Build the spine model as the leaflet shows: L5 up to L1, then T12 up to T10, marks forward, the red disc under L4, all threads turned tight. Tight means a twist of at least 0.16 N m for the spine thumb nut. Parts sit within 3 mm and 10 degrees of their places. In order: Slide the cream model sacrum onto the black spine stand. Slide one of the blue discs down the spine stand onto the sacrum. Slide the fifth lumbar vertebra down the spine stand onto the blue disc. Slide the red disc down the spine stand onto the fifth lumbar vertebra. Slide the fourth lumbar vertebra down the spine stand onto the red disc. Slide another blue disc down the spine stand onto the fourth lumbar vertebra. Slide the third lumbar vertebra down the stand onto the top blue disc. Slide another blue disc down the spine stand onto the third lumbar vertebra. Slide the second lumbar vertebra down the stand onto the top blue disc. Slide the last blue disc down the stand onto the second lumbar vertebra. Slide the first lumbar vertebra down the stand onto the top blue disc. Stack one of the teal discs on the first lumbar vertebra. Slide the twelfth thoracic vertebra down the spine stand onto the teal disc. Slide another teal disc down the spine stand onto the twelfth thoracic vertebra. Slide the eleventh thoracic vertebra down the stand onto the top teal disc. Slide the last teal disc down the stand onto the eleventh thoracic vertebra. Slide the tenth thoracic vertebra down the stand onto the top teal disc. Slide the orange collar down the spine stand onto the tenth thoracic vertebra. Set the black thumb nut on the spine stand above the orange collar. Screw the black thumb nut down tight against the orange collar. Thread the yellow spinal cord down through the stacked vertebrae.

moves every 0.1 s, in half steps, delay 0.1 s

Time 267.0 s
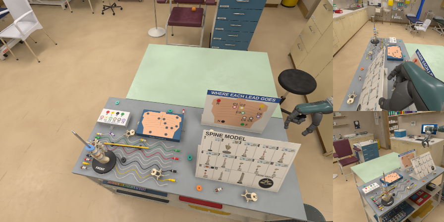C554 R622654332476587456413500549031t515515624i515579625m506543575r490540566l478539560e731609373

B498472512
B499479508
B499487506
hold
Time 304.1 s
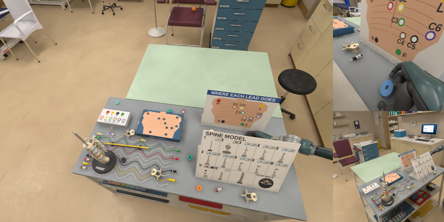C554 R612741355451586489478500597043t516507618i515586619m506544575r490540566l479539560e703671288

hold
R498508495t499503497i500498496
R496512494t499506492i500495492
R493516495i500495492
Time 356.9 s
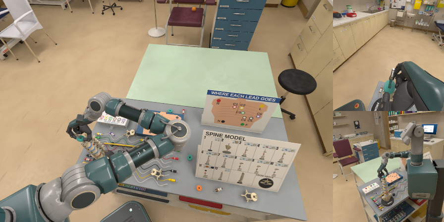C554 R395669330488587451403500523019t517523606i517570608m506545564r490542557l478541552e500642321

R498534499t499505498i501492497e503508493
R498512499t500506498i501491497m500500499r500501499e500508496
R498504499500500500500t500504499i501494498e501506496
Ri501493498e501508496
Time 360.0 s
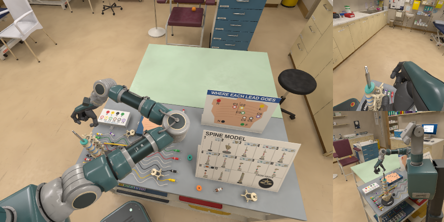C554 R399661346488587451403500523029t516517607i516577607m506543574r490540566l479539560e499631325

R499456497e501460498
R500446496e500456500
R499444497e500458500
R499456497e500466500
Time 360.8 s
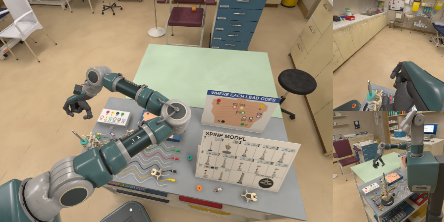C554 R399645346488587451403500523029t516517607i516577607m506543574r490540566l479539560e499616325

R499464497e501470498
R498464495e501470498
R498464495e501470498
R499466497e501470498
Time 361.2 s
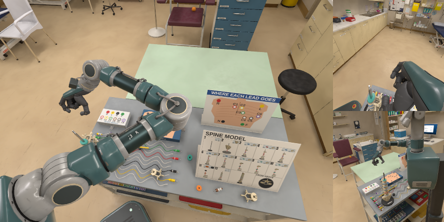C554 R399638346488587451403500523029t516517607i516577607m506543574r490540566l479539560e499609325

R499476497e501474496
hold
hold
hold
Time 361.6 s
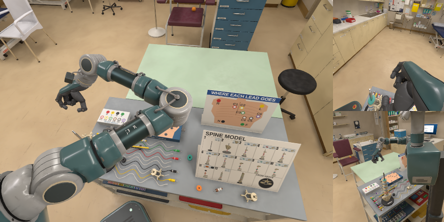C554 R399633346488587452403500523029t516517607i516577607m506543574r490540566l479539560e499603325

hold
hold
Ri500500501
Rt501497506i499505508
Rt502489514i499515515
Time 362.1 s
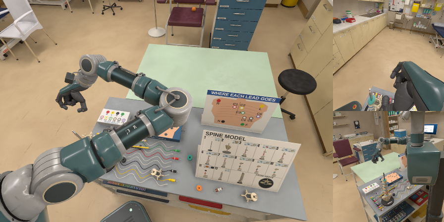C554 R399633346488587452403500523029t516517607i516578608m506543574r490540566l479539560e499603325

Rt500479516i499523514
Rt499477509i501517507
Rt499484502
Rt499493499i501504499
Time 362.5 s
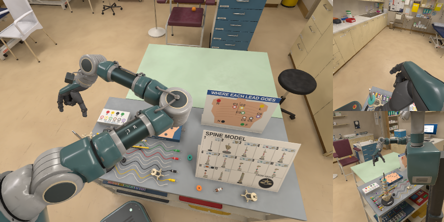C554 R399633346488587452403500523065t516493624i515602624m506543574r490540566l479539560e499603325

Rt499497499
hold
hold
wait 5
Re501516498
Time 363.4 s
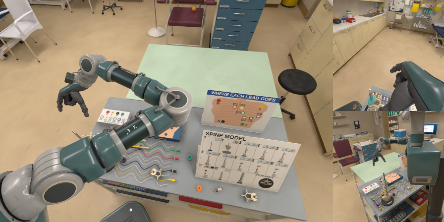C554 R399633346488587452403500523071t515488623i516605623m506543574r490540566l479539560e499603325

R499500497t500506502i500495502e501524498
R504504501t500514502i500486502e499534497
R510512508500502500500t500517501i500482501e498542495
R519524518499504502500
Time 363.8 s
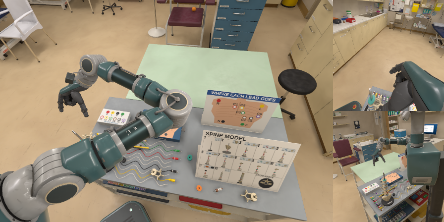C554 R399633346488587452403500523062t515494624i516599625m506543574r490540566l479539560e498606325

R526536528t499510500i499489500
R534550538499504502500t499507500i499494500
R542562547499504502500t500507500i500494500
R543578554499500502500i500497500
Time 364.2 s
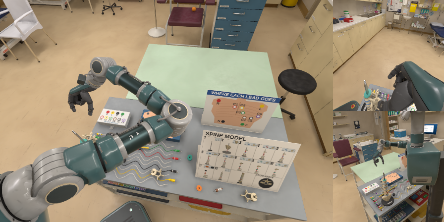C554 R405642353485586451403498526036t515511624i515581625m506543574r490540566l479539560e498619322

R537588558500492500500t500503500
R524586553499486497500t500502500i500495500
R512576546499480497500t500499500i500499500
R505570536497478497500t500501500i500501500
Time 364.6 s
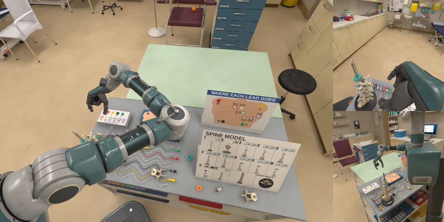C554 R412657364487585449402498522031t515514624i515578625m506543574r490540566l479539560e496621324

R497582533498468495500
R489602532499454493500t500501500
R477614525500442494500
R472618515505434493500
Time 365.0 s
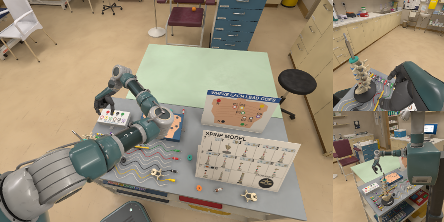C554 R413675372502584446400501499031t515515624i515579625m506543574r490540566l479539560e481636333

R476614501507430494500
R481610493508430497500
R494600489508430501500
R505590487507428503500
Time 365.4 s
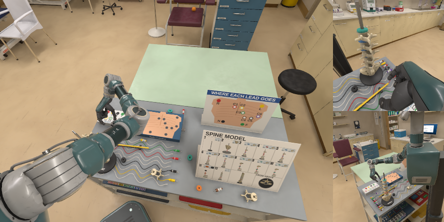C554 R409698374528585455412505454031t515515624i515579625m506543574r490540566l479539560e457645342

R519576490505426504500
R530566495502426505500
R542552502500428504500
R552542504499428502500
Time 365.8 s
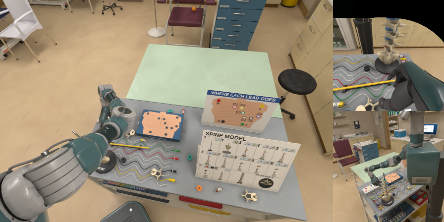C554 R413715374543587476446504416031t515515624i515579625m506543574r490540566l479539560e443648344

R555532507500432500500
R553528506498436499500
R545522505498446499500
R537518504498458499500
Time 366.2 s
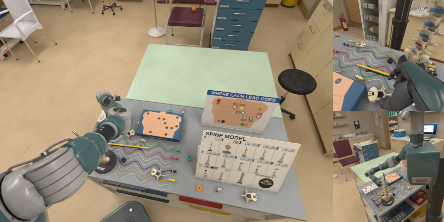C554 R425723377549587497491502400031t515515624i515579625m506543574r490540566l479539560e441648344

R527514502498470499500
R520508499498478499500
R510504497500488500500
hold
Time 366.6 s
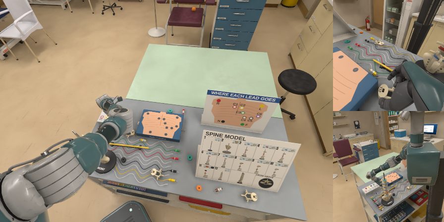C554 R431726379549587507515500401031t515515624i515579625m506543574r490540566l479539560e443648344

hold
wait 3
R499496497
hold
hold
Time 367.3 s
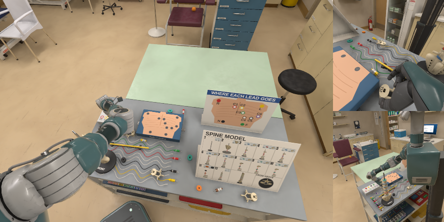C554 R431726379549587508517500401031t515515624i515579625m506543574r490540566l479539560e444648343

hold
R502506494500498500500
R503516493
R504528491501498498500
R504536491501496498500
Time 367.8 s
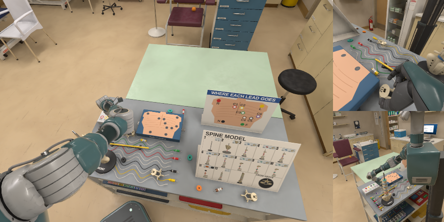C554 R432728379549587509517500402031t515515624i515579625m506543574r490540566l479539560e443649343

R506538491
R505534493
R504524495
R501514496
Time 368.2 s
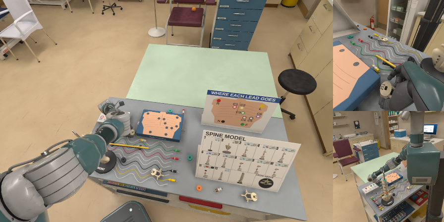C554 R433735378550586510519500402031t515515624i515579625m506543574r490540566l479539560e439652342

R501506498
hold
hold
hold
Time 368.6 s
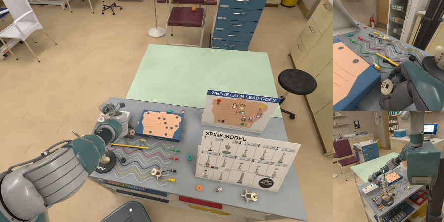C554 R433737378549586510519500402031t515515624i515579625m506543574r490540566l479539560e437653341

Rt500505500i500495500
hold
Rt500505500i500495500
Rt500504500i500495500
Rt500504500
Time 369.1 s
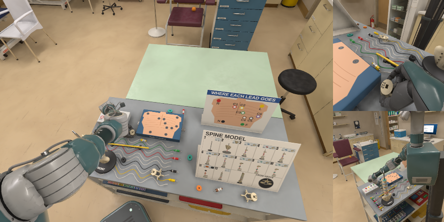C554 R433737378549586510519500402024t515520625i515574625m506543574r490540566l479539560e437652341

Ri501496499
Rt501512497i502488497m500500498r500500498l500500498
Rt502520495i503481495m500500497r500500497
Rt502521494i502480495m500500497l501500497
Rt502521495i502479495m500500497r500500497
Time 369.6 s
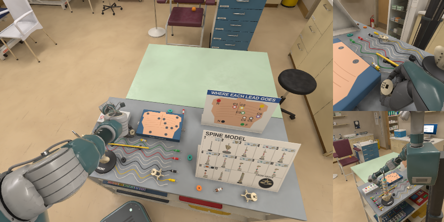C554 R433737378549586510519500402021t515522624i516572625m506543572r490540564l479539558e437653341

Rm500500497r500500497l501501497
Rm500500497
Rm500500497r499500497l500500498
Rm500500497l500500498e497490507
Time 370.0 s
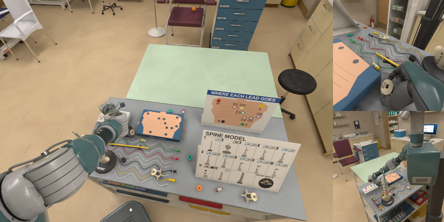C554 R433737378549586510519500402021t515522624i516572625m506543568r491540560l479540555e437653341

Rm500500497r500501497l500500498e497482514
Re495478517
Rm500501498l500501498e491480516
Re490480515
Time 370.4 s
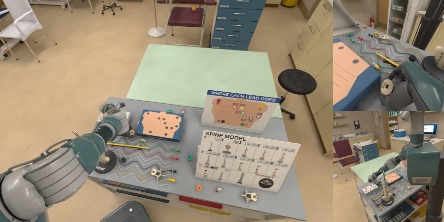C554 R433737378550586510519500402021t515522624i516572625m506544565r490541557l479540552e437650344

R499496497r499501499e488480514
Re488480514
R496498499e485480511
Rt501517496i501483496m500501499r500502499l500501500e483482510
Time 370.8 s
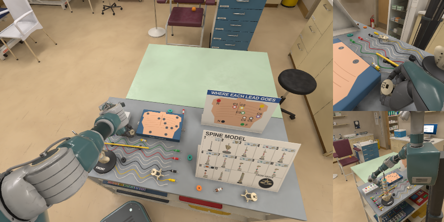C554 R433737378550586510519500402021t515522624i516572625m506545563r490542556l478541551e435645347

Rt501511498i501489498e483482510
Rt501508498i501491498
hold
hold
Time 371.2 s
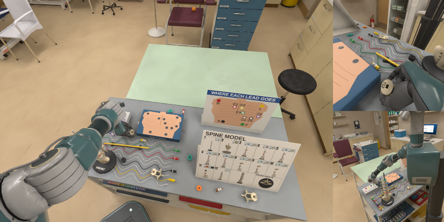C554 R433737378550586510519500402022t515521624i515572625m506545562r490543556l478542551e433642349

hold
R501490496
R501480498
R499466497502500501500
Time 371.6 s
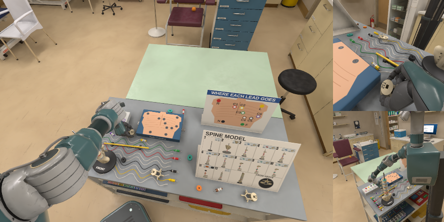C554 R433737378550586509519500402023t515521624i515572625m506545562r490543556l478542551e434642349

R497454497502502501500
R496434494500510500500
R494418493500520500500
R490402492500530500500t500511498i501490498e546446514
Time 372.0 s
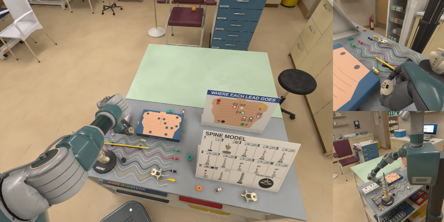C554 R433728377549587509517500401023t515521624i515572625m506545562r490543556l478542551e441635352

R487394488498540499500t500513498i501488498e546444510
R482384486498550499500t501516497i502486497e550446505
R479380483497558501500t502517496i502484496e560448496
R480376481499564502500t502519496i502481495e566448492
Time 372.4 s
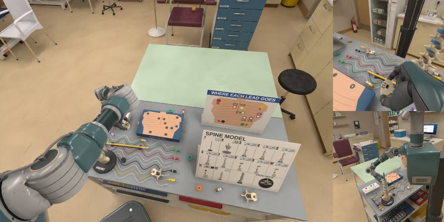C554 R430707375550586495490500400022t515521624i515572625m506545562r490543556l478542551e452624354

R481374482500566500500t502521495i502479494
R481374482498566499500
R480376481497566501500
R474386474497566501500
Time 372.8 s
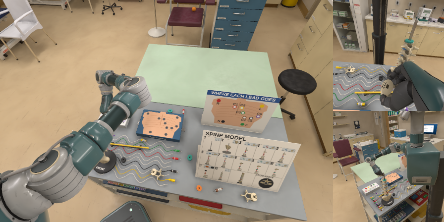C554 R426682371543587475448501415022t515522624i515571625m506545562r490543556l478542551e466613351

R467396465498564499500
R457410457498564499500
R449420449499566502500
R440432439499566502500
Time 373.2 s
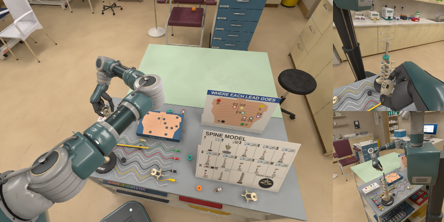C554 R419661364527587458416501446022t515522624i515571625m506545562r490543556l478542551e480606344

R434438433499566502500
R431440429497562501500
R434440433499560502500
R443446443499550502500
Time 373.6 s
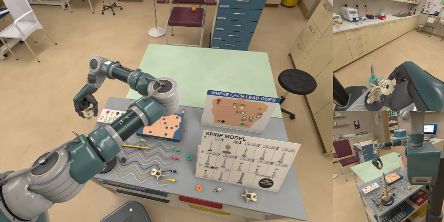C554 R405648351506587451401501488022t515522624i515571625m506545562r490543556l478542551e492601334

R454454453499542502500
R466466467499530502500
R477478476500520500500t500514497i502486497
R488488487500510500500t500508499i502491499
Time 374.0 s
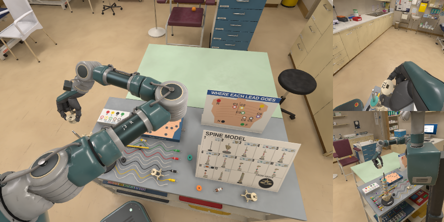C554 R395638342491587451402500518022t515522624i515571625m506545562r490543556l478542551e497599328

hold
Ri501491498
Rt501510498
hold
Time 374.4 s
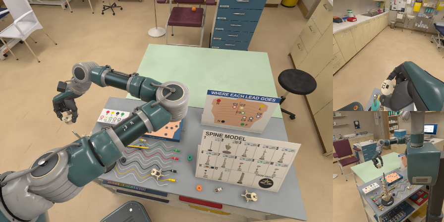C554 R394637340489587451403500523023t515521624i516572625m506545562r490543556l478542551e497599327

R500500496
R500502496
hold
hold
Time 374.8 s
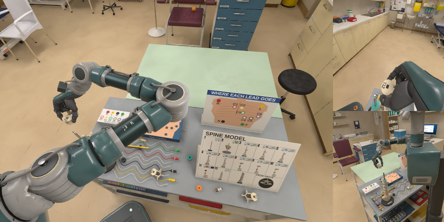C554 R394637340489587451403500523022t515521624i515572625m506545562r490543556l478542551e497599327

hold
R499500491
R502502484
R506506474
R509508467
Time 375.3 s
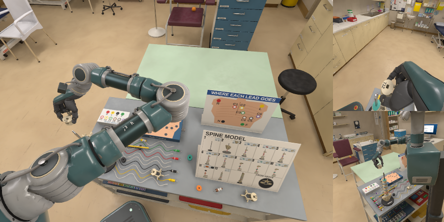C554 R394638339489587451403500523022t515521624i515572625m506545562r490543556l478542551e498599327

R510508465
R508508469500498500500
R504508480
R500506489
